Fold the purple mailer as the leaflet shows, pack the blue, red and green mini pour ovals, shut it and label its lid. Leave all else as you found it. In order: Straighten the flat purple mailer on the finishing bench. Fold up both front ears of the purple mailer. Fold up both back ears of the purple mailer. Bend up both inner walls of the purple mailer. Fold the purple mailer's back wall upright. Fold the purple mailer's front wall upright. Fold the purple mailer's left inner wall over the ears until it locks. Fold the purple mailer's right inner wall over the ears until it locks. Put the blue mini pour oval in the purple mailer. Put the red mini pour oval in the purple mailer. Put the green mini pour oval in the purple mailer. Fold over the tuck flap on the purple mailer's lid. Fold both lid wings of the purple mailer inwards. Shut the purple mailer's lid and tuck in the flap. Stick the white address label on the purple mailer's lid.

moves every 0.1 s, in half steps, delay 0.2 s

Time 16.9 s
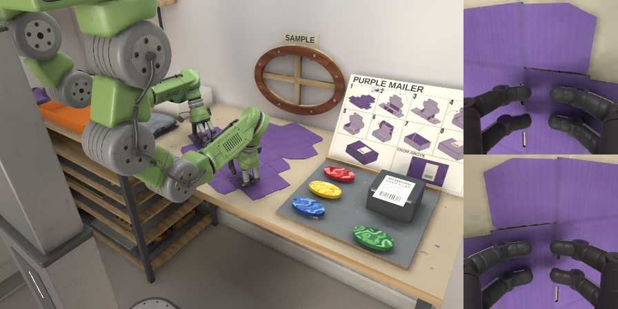C531 R494667495483593532455464581018t518484629i518518630m482518630r482483630e455610416 L461667555518593469455536582019t518517629i518482630m482482630r482517630e405594514

R506510499504486501500 L475510478496486497500
R510510501502480500500t500495503r500498502 L470510471496482497500t500503502r500501501
R512510502502478502500 L467510467496478499500r500501501
R512510502502476502500r500498502 L465512464496476499500
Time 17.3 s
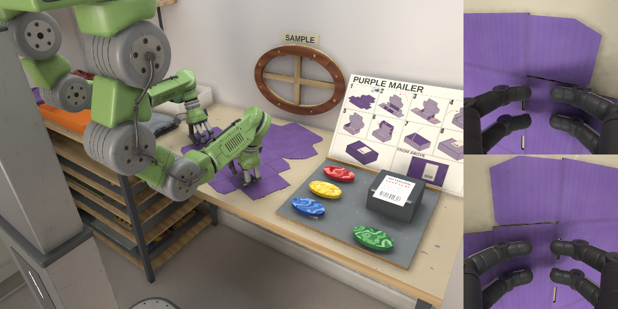C531 R494667495481593531449464578018t518484629i518518630m482518630r482483630e456610417 L458667552521593470450536578019t518517630i518482630m482482630r482518631e402597511

R512512504502474502500 L463512462496476499500
R511512506502474502500t500495502 L463512462496476499500
R509512505502476502500t500494503 L467512463496478499500
R508512503502480502500r500498501 L473512468496480499500t501503502
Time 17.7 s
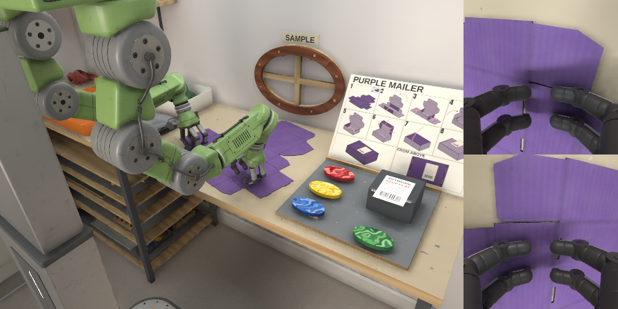C531 R497667497476593527437464569019t519483630i518518630m482518630r482482631e460609421 L452667547525593474438536570020t518517630i518482630m482482630r482519631e394601501

R506512503502482502500 L476512472496482499500
R504512503501486504500 L483512477496486499500r500499500
R502510502503490505500t500494503 L488510484
R502500502 L494500489496496499500
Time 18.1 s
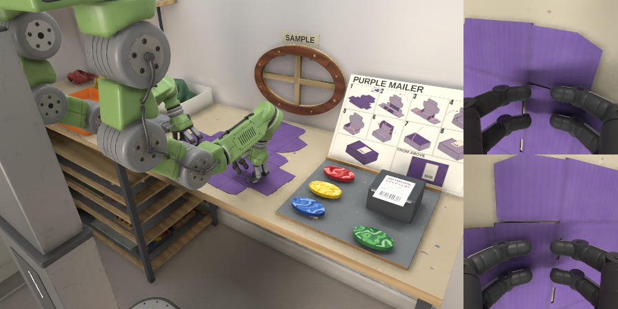C531 R498667497473593523429464561019t519483630i518518630m482518630r482482631e464608425 L447667542528593478429536561020t519517631i518482630m482482630r482519631e387604493

R500486498502498502500 L495486493t500504501r500500499
R499456494495498493500 L495456495503498505500t500503501
R496430487490498486500t500501499r500501499 L487428494510500512500t499500499
R493428465487500482500t500504498 L466426485514500516500t499498499
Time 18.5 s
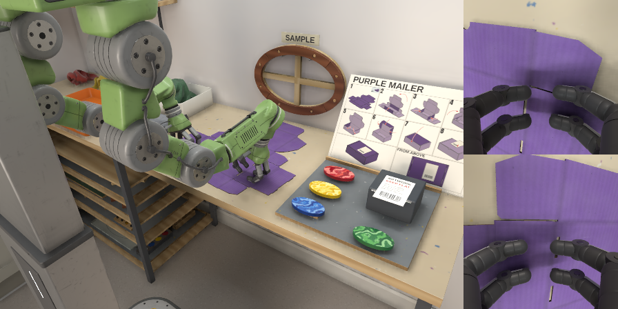C531 R499665498472593522428464559024t519478633i518518630m482518630r482481632e465608426 L446665540528593477427536559023t519521632i518482630m482482630r482518631e386604490

R493440442487500482500t500504498 L442442479515500519500t500497499
R493454426485500481500 L431456477515500520500
R495464428484500483500t500501499 L432464480513500520500
R497480453489500490500 L455480487508500513500
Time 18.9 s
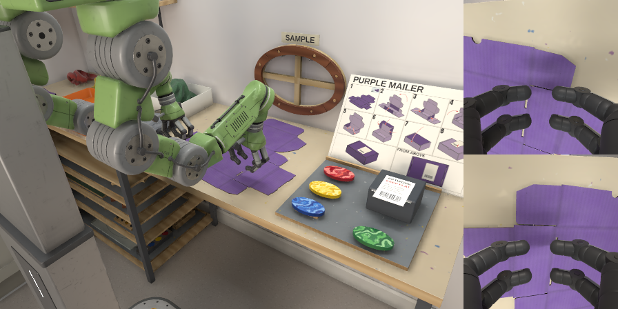C531 R498652489484598514424479561021t519481631i518518630m482518630r482481631e461604423 L438652538517598488424521561021t518519631i518482630m482482630r482518630e383600485

L481494495
hold
hold
hold
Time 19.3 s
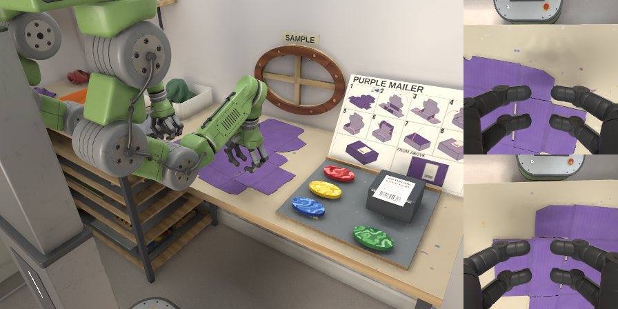C531 R498648481491599509423487562020t519482631i518518630m482518630r482481631e456603418 L430648536510599493423512562020t519518631i518482630m482482630r482518630e379599479

hold
R475530504509506509500 L515530494492506489500
R454562513519512521500 L531562493481514479500
R445580518524516526500 L539580494476516474500
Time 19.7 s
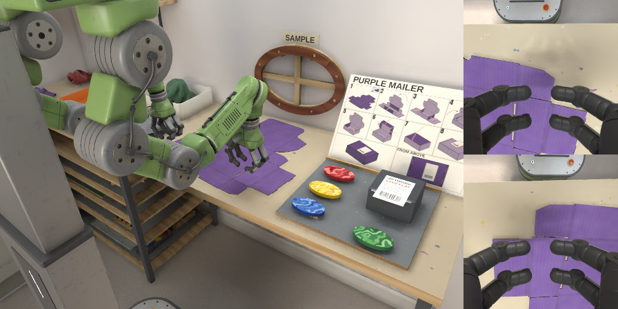C531 R498649482490599509423487563020t519482630i518518630m482518630r482481631e456603418 L431649536510599492423513562020t519518631i518482630m482482630r482518630e379599480

R449576519524516526500 L539576496476516474500
R466560511516512517500 L525562498485510481500
R485540504 L510542498
R496520499 L499522496
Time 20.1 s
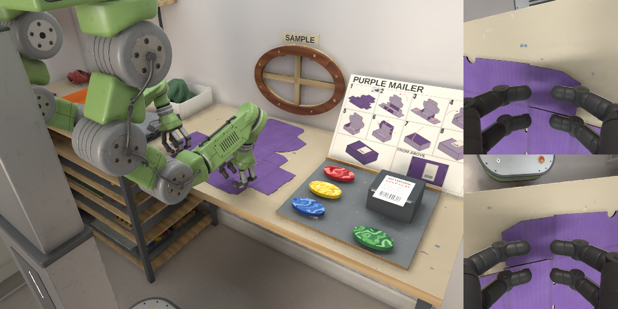C531 R487664486475593525434465566020t519482630i518518630m482518630r482481631e452608412 L439664534525593474434536566020t519518631i518482630m482482630r482518630e381603485

R497508495502500500500 L499510496
L499510496
R498508498 Lt500502501r500500501
Lr500501501
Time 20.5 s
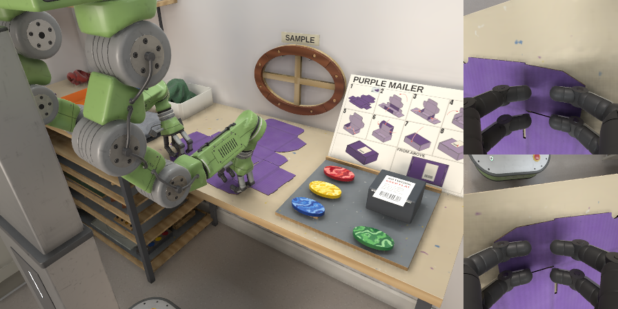C531 R486667486475593527435463566019t519483630i518518630m482518630r482482630e451610412 L439667534526593474435537567019t519517630i518482630m482482630r482518630e382604486

R498508498502498502500t500498502 L497508491498498498500
R501508496502496502500 L494508485498496498500t499503502r500501501
R505508495502494502500t500497502 L489510476498494498500
R507508493502492502500t500496502r500499501 L486510470498492500500
R511508494502490502500r500498501 L487510466496490499500t500503502
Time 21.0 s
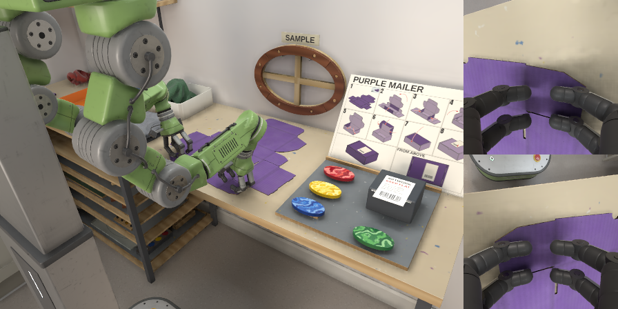C531 R486667486474593526434463566018t519484630i518518630m482518630r482483630e452610412 L439667534526593475434536566020t518517630i518482630m482482630r482518631e381605485

R511508494500488500500t500495503 L487510466496488499500
R509508493500490500500t500494503 L490508470
R507506495502494502500 L493508477496494497500t501500500
Rt499494503r500497502 Lt501499499
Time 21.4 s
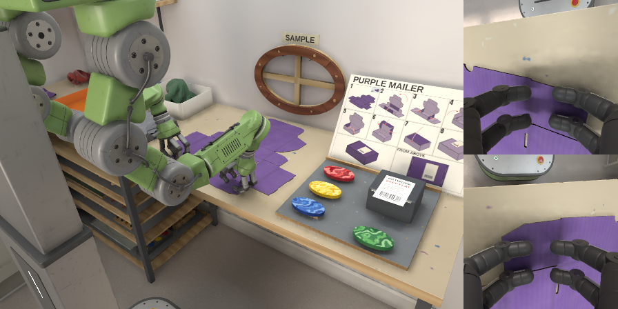C531 R488667485473593525430464562017t519484630i518518630m482518630r482483630e453610413 L437667529528593477430536562022t518520631i518482630m482482630r482517630e378605479

R500506498502498502500r500496502 L497508491496498499500t500498499
Rr500496502 Lr500502502
hold
Rt500497501 L499506494r500503502
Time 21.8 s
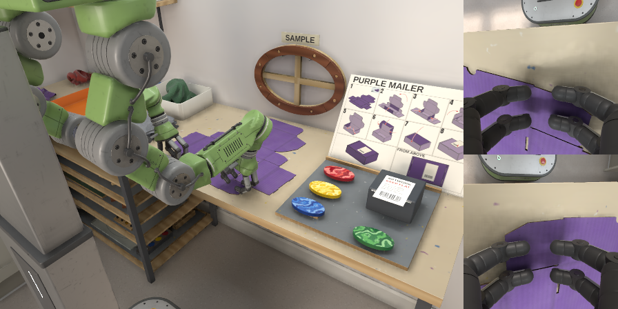C531 R489667485472593524429463560021t518481631i518518630m482518630r482483630e454609414 L436667527529593477429537560021t518519631i518482630m482482630r482517630e376605477

L499492494e498504498
Rr500496501 L502476500
L520458531500500498500
L537452562505500497500r500499499
Rt501498501r500496502 L548464584509498495500
